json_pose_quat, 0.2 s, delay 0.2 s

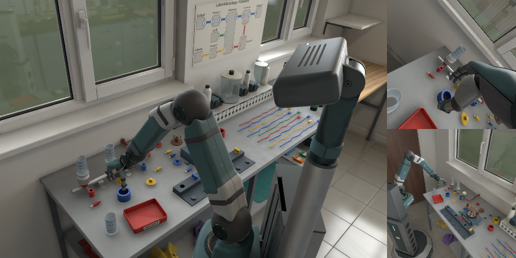R 503 -281 158, 0 -1 -100, 83 -55 1, 62, tips 15 9 124, 21 85 125, 4 85 125. Base. Camera 115 641 1025, 9 -85 -53, -99 -14 5
{"arm": {"position": [0.503, -0.281, 0.158], "rotation": [0.004, 0.881, 0.473, 0.000], "gripper": 0.062, "thumb": [0.015, 0.009, 0.124], "index": [0.021, 0.085, 0.125], "middle": [0.004, 0.085, 0.125]}, "base": [0.000, 0.000, 0.000]}

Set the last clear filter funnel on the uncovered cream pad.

{"arm": {"position": [0.499, -0.185, 0.135], "rotation": [-0.002, 0.842, 0.539, -0.001], "thumb": [0.015, 0.008, 0.124], "middle": [0.004, 0.086, 0.125]}}
